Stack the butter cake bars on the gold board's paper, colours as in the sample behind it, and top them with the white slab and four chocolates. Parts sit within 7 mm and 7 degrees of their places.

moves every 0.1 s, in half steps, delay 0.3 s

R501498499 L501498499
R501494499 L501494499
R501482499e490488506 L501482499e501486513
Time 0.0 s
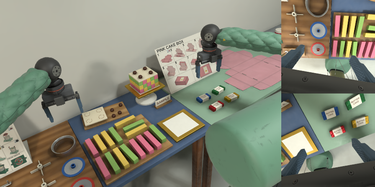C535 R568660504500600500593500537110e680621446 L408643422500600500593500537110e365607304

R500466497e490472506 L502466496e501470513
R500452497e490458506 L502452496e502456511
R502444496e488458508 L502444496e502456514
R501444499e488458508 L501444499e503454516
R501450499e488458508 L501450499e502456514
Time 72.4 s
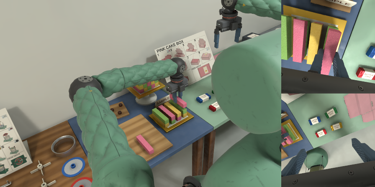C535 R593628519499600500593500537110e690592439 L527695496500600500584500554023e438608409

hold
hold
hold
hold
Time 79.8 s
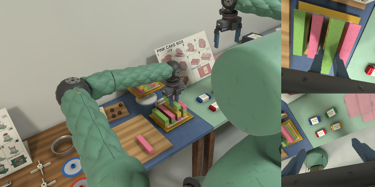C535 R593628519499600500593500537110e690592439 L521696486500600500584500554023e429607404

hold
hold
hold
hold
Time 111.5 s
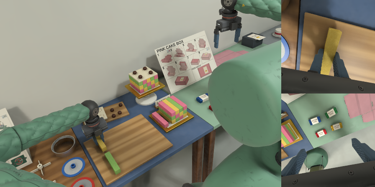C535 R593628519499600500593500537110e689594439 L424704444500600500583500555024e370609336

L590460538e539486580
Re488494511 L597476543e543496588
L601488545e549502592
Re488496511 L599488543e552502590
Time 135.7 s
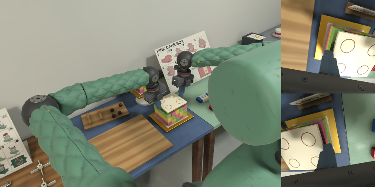C535 R531690499486599491583517553000e656617458 L501690479513599508583484553000e405609387

R495508491
R496494496 L503494500
R504494502 L493494493
R514496507 L484496485501500499500
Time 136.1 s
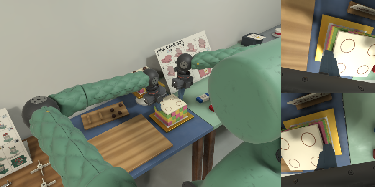C535 R531694498486599491583517553000e656619458 L500694479514599508583484553000e405610387

R514496507 L484496488
L492496494
hold
hold
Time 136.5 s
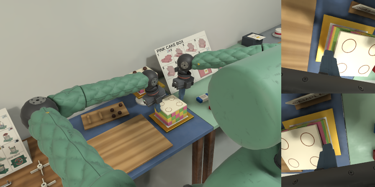C535 R533693499485598491583517553000e658619458 L499693477514599509583483553000e403610385

hold
hold
L498496494
L496496496
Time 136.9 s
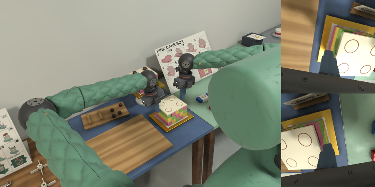C535 R533693500485598491583518553000e658619458 L498694477514599509583483553000e403610385

hold
hold
hold
R500478497 L500478497
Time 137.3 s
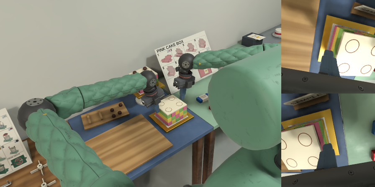C535 R533693500485598491583518553000e658619458 L498693477514599509583483553000e403610384

R501458499 L496458498
R510444502 L475450508
R522444504501500499500 L449464521500500503500
R542444511502502496500 L421486535497500505500e499502499
R558446518503504495500 L408506544497500505532e501510501
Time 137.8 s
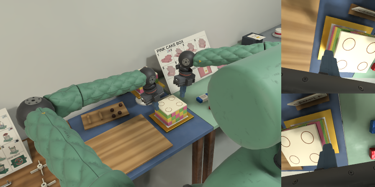C535 R534687500485598491583518553000e659616457 L496687478514599509583483553000e402607383

R570450521505504493500e531476486 L399520549497500505500e504520504
R574454523503504492500 L401522548495500507500e505524509
R572452522503502492500e528480486 L401520545495500507500e511524512
R575454522505502493540e529492485 L399522546498500507500e515524516
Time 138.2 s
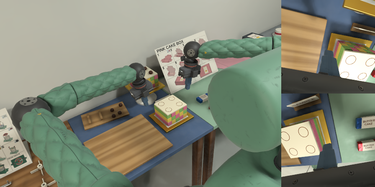C535 R545677504488599493584514552000e666612454 L479688486511599507584487553008e400607382

R577460520505504493540 L399528546498500507500e517532519
R572454524505504493540e525488486 L403520548498500507500e524528524
R576456523503504492540e522494486 L399524546497500508500e528530529
R575464522503504492540e521502487 L402532543495500507500e533538532
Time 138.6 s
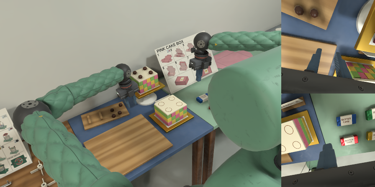C535 R560668509492600496586509551000e675607449 L459693496506600504584493554032e400611382

R572456524503504492540e519490486 L404532545497500505500e539538535
R565464520503502492540e515490490 L414538541500500506500e542540538
R550480512503502495530 L437540529500500506500
R535484509 L456528520
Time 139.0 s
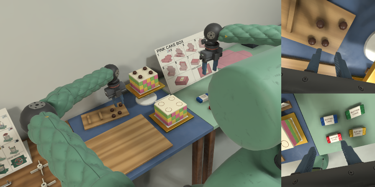C535 R576660514498600499588503548080e683604444 L439699507502600500584498554032e404615386

R518498503 L481522506
hold
hold
hold
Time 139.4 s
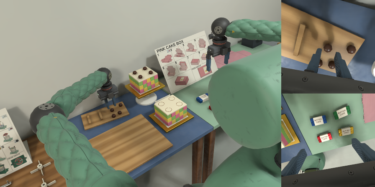C535 R584658517500600500588500547110e687604442 L429706511500600500584500554032e407620389

hold
hold
L499518499
L499538499
L500538497
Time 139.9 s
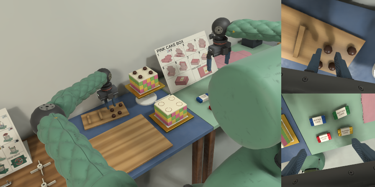C535 R584658517500600500588500547110e687604442 L429706511500600500584500554032e407620389

L500520497
hold
L499498496
L499496496500500500490
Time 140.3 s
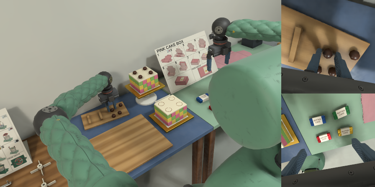C535 R584658517500600500588500547110e687604442 L429713512500600500584500554032e408624389

hold
hold
hold
hold
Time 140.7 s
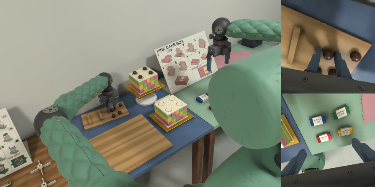C535 R584658517500600500588500547110e687604442 L429713511500600500584500554032e408624389

hold
L499470499
L502442496e512480511
L515424487e503466503
Re484504512 L533424474e496466498
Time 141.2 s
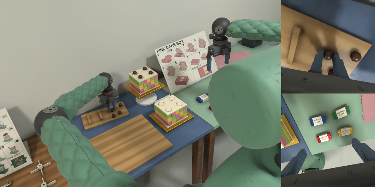C535 R584658517500600500588500547110e687604442 L429713511500600500584500554023e408623389

L558438457e492476494
R499490499 L580446448e493474493
Re484506512 L593468442e499486499
L601476448e508492506
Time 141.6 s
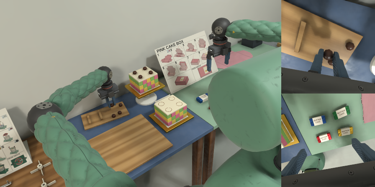C535 R584658517500600500588500547110e687603441 L434699508500600500584500554023e404613386

L606472454e516486515
L608480456e524496521
Re484504512 L610474464e531494529
L611478469e538498534
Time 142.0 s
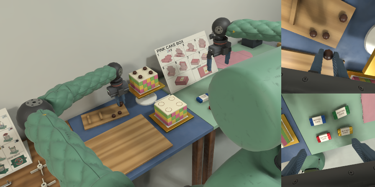C535 R584658517500600500588500547110e687604442 L453692498500600501584500554023e402608384

L614474475e546492540
L612482476e550500541
L613484483e555504545
L614486487e561504548
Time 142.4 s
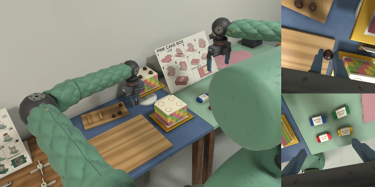C535 R584658517500600500588500547110e687604442 L476688491500600500584500554023e407604388

L614496487e566510551
L617496487e572510551
L614498490e575512549
L610502491e576516547
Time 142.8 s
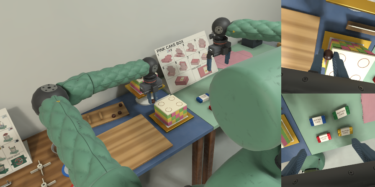C535 R584658517500600500588500547110e687604442 L502686488500600500584500554023e418603396

L587500496e564516539
L560502495501500499500e549516529
Re487504509 L529504496
hold
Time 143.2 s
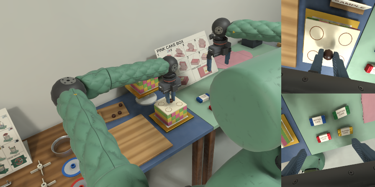C535 R584658517500600500588500547110e686604442 L524686487499600500584501554023e430603405

hold
hold
hold
hold
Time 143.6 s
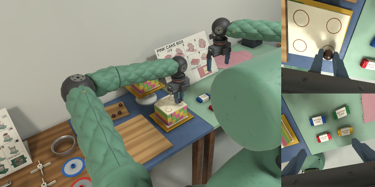C535 R583658517500600500588500547110e686603442 L528687487500600500584500554023e433603406

L500510497
L500522494
L499520496
L500508497500500500509
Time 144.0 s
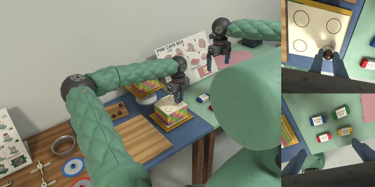C535 R584658517500600500588500547110e686603442 L528687487500600500584500554023e433604406

hold
L500498497
hold
hold
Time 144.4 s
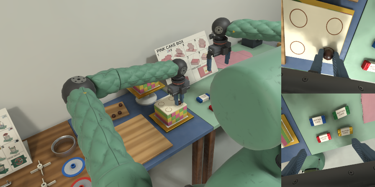C535 R584658517500600500588500547110e686603442 L528691487500600500584500554032e433606406

hold
L497474497
L495452497
L473440503500504500500
L446452505500510500500
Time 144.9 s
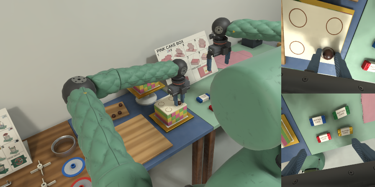C535 R584658517500600500588500547110e686603442 L528690487500600500584500554032e433605406

L414472512500518500500e464500481
L396496512500524500500e458510476
L389510513500526500500e456520475
L385516511500526500500e455528473
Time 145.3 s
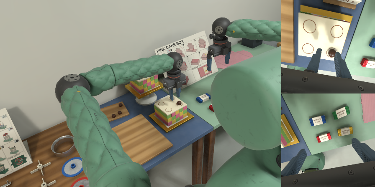C535 R584658517500600500588500547110e686603442 L518681488500600500588500548032e427601402

L387514511500526500500e459526475
L387516511500528500500e463526476
L392524510500528500500e469530480
Re485510510 L390530512501526501500
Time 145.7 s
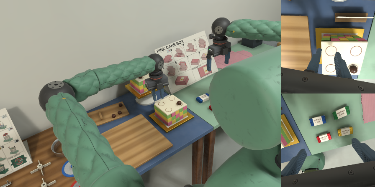C535 R584658517500600500588500547110e687603442 L495684491500600500595500531032e415603395

L393536515501524501500e480536486
Re485514510 L393538517500524500500e485538489
L397532522500524500500e492530494
L399542522501526501500
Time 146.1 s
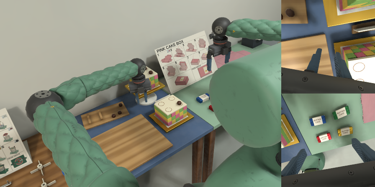C535 R584659516500600500588500547110e687603442 L472691494500600500599500512032e406609388

L402538528501524501500
L410544528500522500500
L430544524500516500500
L454532517
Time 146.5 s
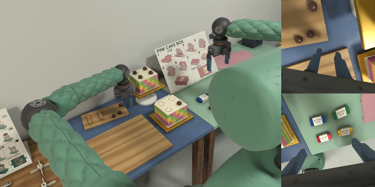C535 R584658517500600500588500547110e687603441 L452699500500600500600500494032e403614385

L477518507501502501500e522518518
Re484506512 Le520508517
hold
hold
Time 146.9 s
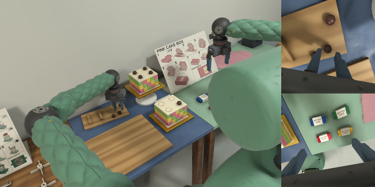C535 R584658517500600500588500547110e687603441 L441706504500600499599500487032e403619385

L500500497
L503512492
L503524492
L502528496
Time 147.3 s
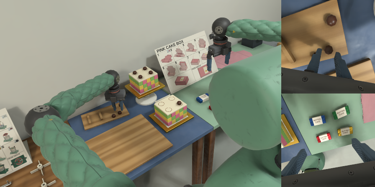C535 R584658517500600500588500547110e687604442 L441706504500600500599500487032e404619386

L500526497
L500516497
hold
hold
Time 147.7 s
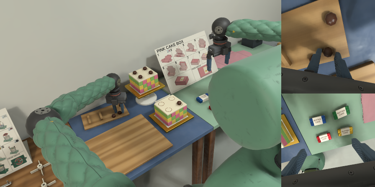C535 R584658517500600500588500547110e687604442 L442713503500600500599500487032e404622386

L499496499500500500490
hold
hold
hold
hold
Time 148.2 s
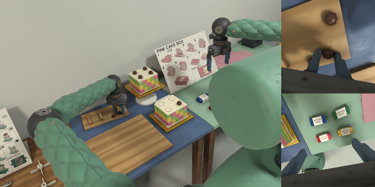C535 R584658517500600500588500547110e687604442 L442713503500600500599500487023e404623386

hold
L499470496
L502442496e508480509
Re484504512 L516424491e508468509
L539426484
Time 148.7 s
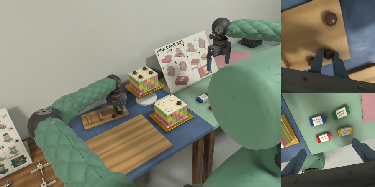C535 R584658517500600500588500547110e687604442 L442712503500600499599500487023e404622386

L568432480
L591450473
L604462475500500500500e529486527
Re484502512 L606464478e538484534
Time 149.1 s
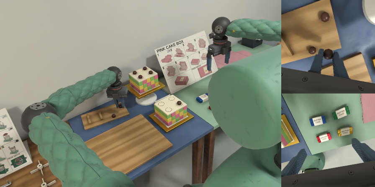C535 R584658516500600500588500547110e687604441 L449697501500600500599500487023e403614385

L609466481e543488537
L610470486e550498541
Re485506510 L614464493e557492546
L612474494e564500548
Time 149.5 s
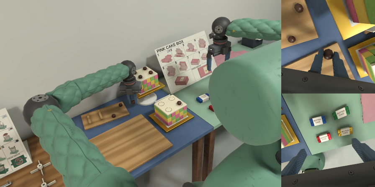C535 R584659516500600500588500547110e687604442 L471691496499600500599501487023e407609389

L612482500e571506550
Re485500510 L610484507e575506551
L610488510e582510553
L604490512501500499500e582510550
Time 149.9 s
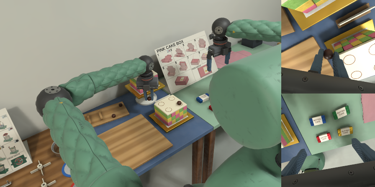C535 R584658517500600500588500547110e687605442 L494686496499600500599501487023e418606397

L587500511
L557500511
L528502505
L507498499
